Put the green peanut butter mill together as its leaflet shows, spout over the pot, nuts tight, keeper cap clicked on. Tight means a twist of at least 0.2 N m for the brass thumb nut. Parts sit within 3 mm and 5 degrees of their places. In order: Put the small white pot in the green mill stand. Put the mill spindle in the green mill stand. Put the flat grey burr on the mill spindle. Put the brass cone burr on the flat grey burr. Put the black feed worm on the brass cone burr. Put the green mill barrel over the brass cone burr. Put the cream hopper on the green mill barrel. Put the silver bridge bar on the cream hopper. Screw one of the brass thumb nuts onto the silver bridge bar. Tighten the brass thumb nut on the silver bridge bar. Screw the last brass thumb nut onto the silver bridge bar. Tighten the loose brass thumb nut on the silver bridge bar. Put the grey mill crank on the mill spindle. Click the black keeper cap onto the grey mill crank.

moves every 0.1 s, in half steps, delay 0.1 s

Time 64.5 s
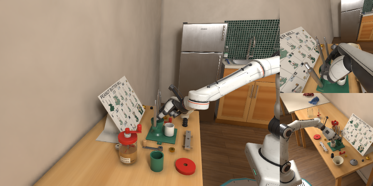C520 R523613465433571521529500596022t521536677i521596678m510564589r486561579l469560572e657536435

R503498500
R503502500
R501506501
R501506501
R503504500
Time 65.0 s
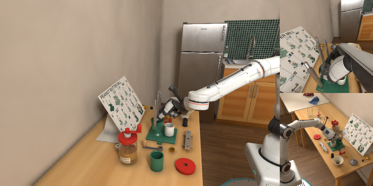C520 R523614465433571521529500596022t522536677i521596678m510564589r486561579l469560572e656537435

R503504500
R503506500
R501508501
R501498501
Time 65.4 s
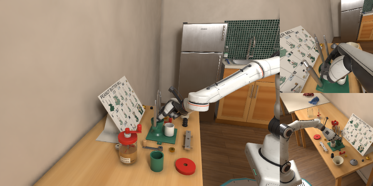C520 R523615465433571520529500596022t523536677i521596678m510564589r486561579l469560572e656537435

R501496501500500500500
hold
hold
hold
